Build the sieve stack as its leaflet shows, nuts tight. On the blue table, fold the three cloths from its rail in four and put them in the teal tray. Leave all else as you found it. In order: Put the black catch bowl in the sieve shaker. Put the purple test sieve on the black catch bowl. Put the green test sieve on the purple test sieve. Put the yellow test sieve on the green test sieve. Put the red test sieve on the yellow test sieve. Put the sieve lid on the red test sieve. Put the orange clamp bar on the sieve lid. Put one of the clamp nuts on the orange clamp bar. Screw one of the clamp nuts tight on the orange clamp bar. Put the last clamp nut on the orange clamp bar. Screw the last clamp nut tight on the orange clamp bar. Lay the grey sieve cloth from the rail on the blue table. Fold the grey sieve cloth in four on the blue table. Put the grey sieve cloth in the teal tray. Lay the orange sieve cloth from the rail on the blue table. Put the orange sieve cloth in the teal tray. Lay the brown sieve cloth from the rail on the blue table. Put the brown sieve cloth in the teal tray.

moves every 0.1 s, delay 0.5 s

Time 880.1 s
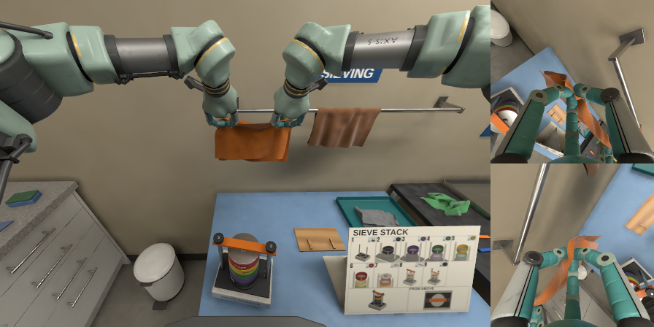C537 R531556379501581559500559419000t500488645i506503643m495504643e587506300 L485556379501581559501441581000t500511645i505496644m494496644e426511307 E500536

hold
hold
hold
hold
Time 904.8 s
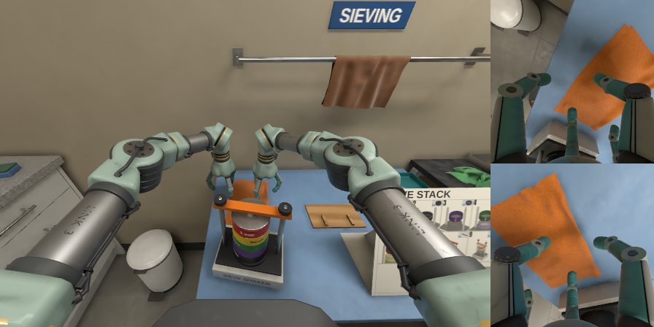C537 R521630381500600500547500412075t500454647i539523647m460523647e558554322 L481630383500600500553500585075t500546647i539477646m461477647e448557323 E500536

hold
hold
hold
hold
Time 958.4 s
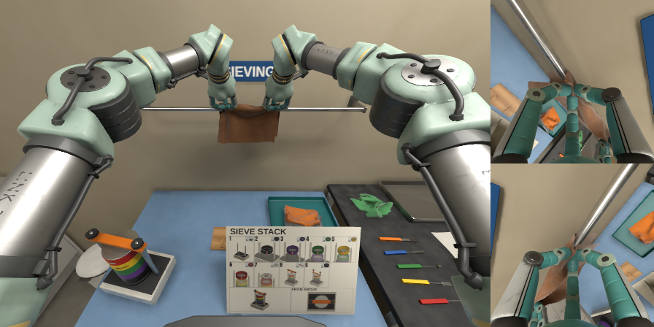C537 R528554412500578563500563422001t500489645i505505644m494505644e562519314 L483554412500578563500437578003t500511644i508496643m493496643e446522315 E500536

hold
R500499498
hold
hold
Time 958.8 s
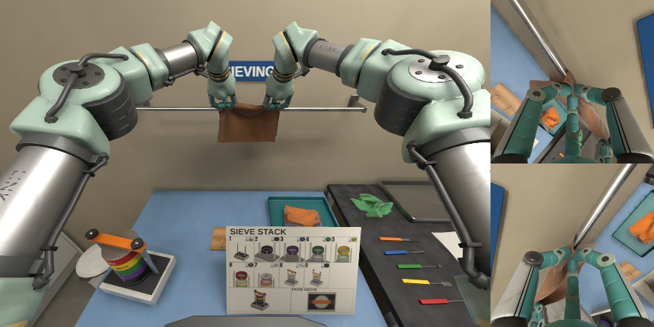C537 R528553411500578563500563422001t500489645i505505644m494505644e563518313 L483553411500578563500437578003t500511644i508496643m492496644e445520315 E500536

hold
hold
hold
L498499496
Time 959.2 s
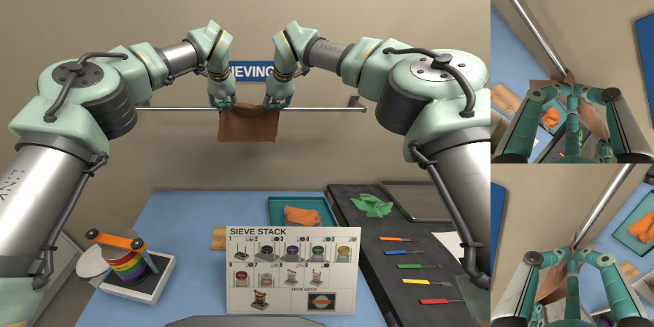C537 R528553411500578563500563422001t500489645i505505644m494505644e563518313 L482552411500578563500437578003t500511644i508496643m492496644e445520315 E500536

R500499497
hold
L499498497
hold
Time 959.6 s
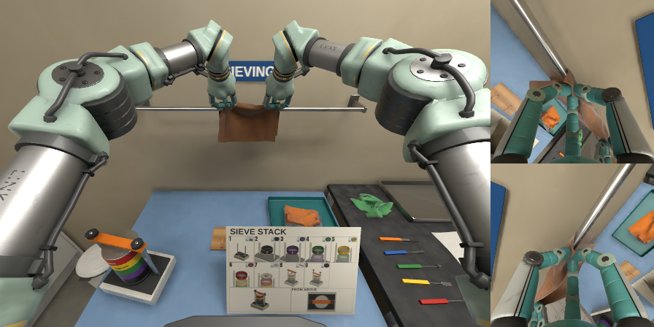C537 R528553411500578563500563422001t500489645i505505644m494505644e563518313 L483552411500578563500437578003t500511644i508496643m492496644e445520315 E500536

hold
hold
hold
hold
R500496498501500500500t500509496i492493494m509494494 L500497498t500493497i491505495m509505495
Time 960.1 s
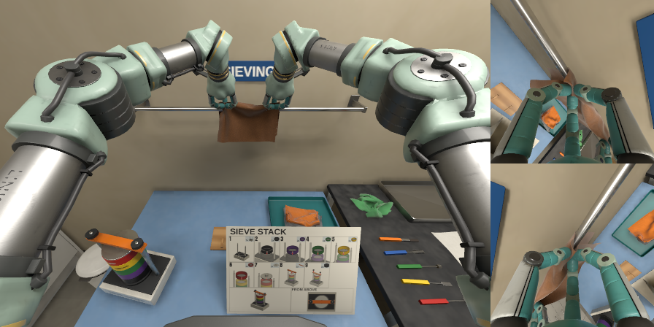C537 R528553410500578563500563422001t500489645i505505644m494505644e564518313 L482552411500578563500437578003t500511644i508496643m492496644e444520314 E500536

R500493498502500500500t500510495i491493493m510493493 L500494498501500500500t500492496i490505494m510506494
R501489498503501500500 L499490498502500500500i489506494m511506494
R501487498503501500500i490492493 L499486498503500500500
R501483498504500500500 L499483498504500500500
R500480499504500500500 L499480498505500500500t500491496m511506493
R500477499505500500500 L499479499505500500500
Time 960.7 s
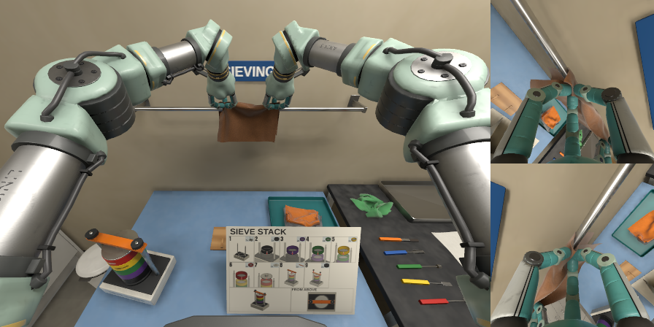C537 R528552411500578563500563422001t500489645i505505644m494505644e564517312 L482552411500578563500437578003t500511644i508496643m493496644e445520314 E500536

R500478499505500500500 L499478499505500499500
R500480499505500500500 L498480499504500499500i488506493
R501483499504500500500 L499483498504500500500
R501486499503500500500 L499487499503500500500
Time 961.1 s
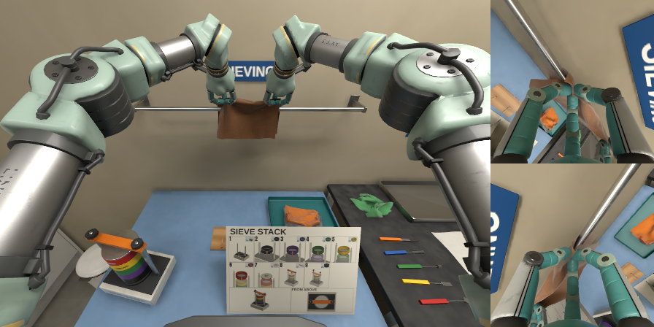C537 R528548411500575566500566425001t500489645i505505644m494505644e564515311 L482547411500575566500434575003t500511644i508496644m493496644e445518313 E500536

R500489498503500500500 L499490498503500500500
R500493498
L499496498
hold
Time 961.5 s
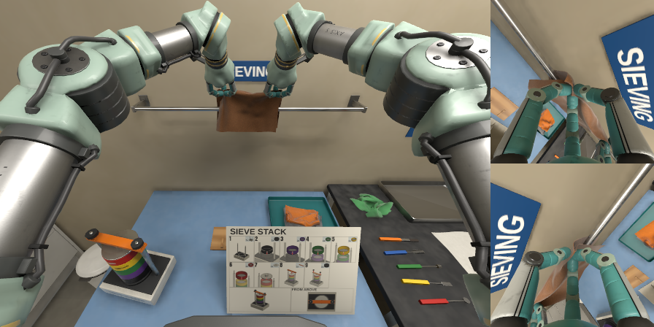C537 R528541412500571570500570429001t500489645i505505644m494505644e564513310 L482540412500572570500430572003t500511645i508496644m493496644e444515312 E500536

hold
hold
hold
L500499497
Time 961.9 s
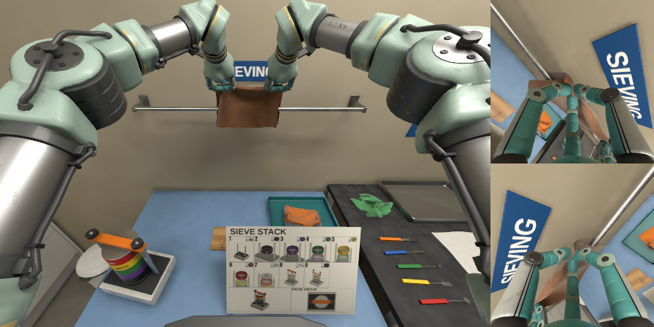C537 R528537412500569572500572431001t500489645i505505644m494505644e564512310 L482538412500570572500428570003t500511645i508496644m493496644e444514312 E500536

hold
hold
L500499497
hold
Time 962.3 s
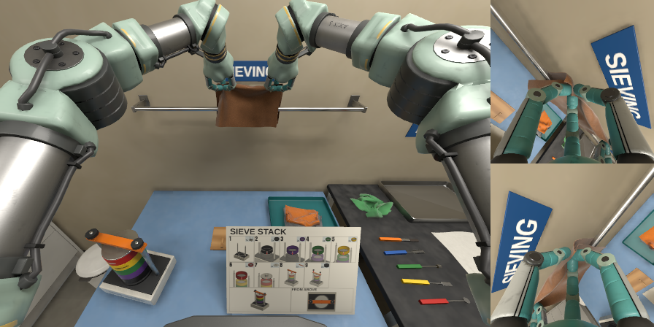C537 R528537412500569572500572431001t500489645i505505644m494505644e564512310 L482537412500569572500428569003t500511645i508496644m493496644e444515312 E500536

R500496498 L500496497
R500492497 L499492497
R500485496 L499485496
R500479495 L500479495501501500500
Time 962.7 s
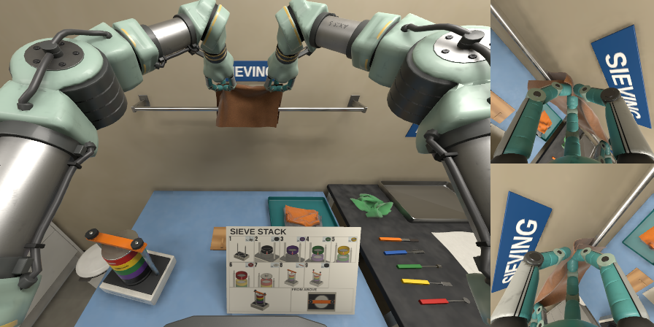C537 R528537412500569572500572431001t500489645i505505644m494505644e564512310 L482537412500569572500428569003t500511645i508496644m493496644e444515312 E500536

R499472494501500500500 L500473493
R499468492 L500469491502500500500
R499467489502500500500 L499467489
R500469487 L499469487502500500500
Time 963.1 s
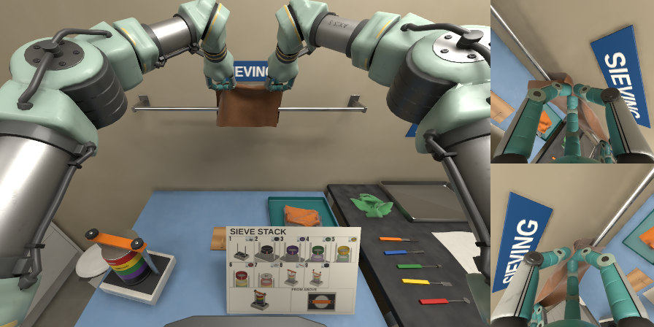C537 R528536412500569572500572431001t500489645i505505644m494505644e563511309 L482536412500569572500428569003t500510645i508496644m493496644e445514311 E500536

R500474486 L500474486
R500480485501500500500 L500480485502500501500
R500485484 L499485484
R500490481 L499490481
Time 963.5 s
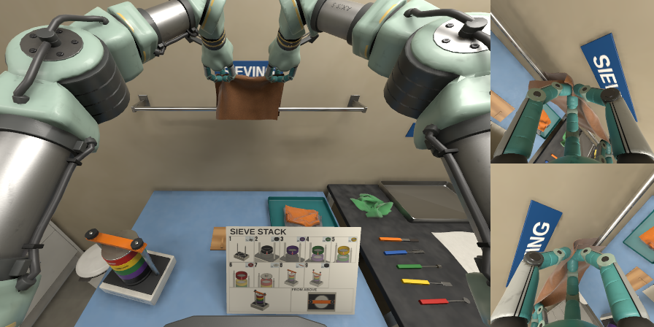C537 R528527411500569573499573431001t500489645i505505644m494505644e560508307 L482527411501568573500427568003t500510645i508496644m493496644e448510309 E500536

R500492478 L499493477
R500494474 L499494474
R500495472 L499495472
R501496472 L499495472
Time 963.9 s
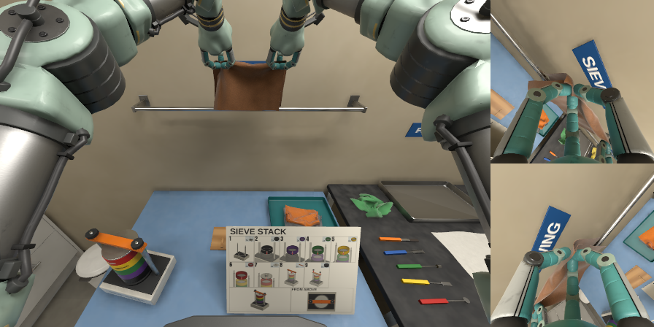C537 R528519407500568574500574432001t500489645i505505644m494505644e560503305 L482518407500567574501426567003t500510645i508496644m493496644e447505307 E500536

R501499473499500500500 L499499472498500499500
R500504474497500500500 L500504474497500499500
R500511475495500500500 L500511476495500500500
R500518477494500500500 L500518477494500500500
